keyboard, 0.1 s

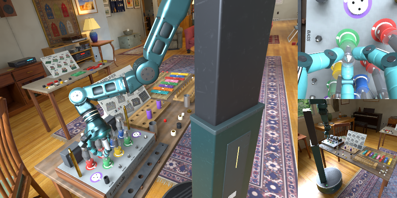R -243 496 549, 0 100 0, -69 0 73, 14, tips 0 -15 151, 14 8 151, -13 7 152. Base. Camera 627, -6 45 89, 99 12 0

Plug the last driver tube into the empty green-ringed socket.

> r1 x2 thumb 0 -5 2 index 6 3 3 middle -6 3 3
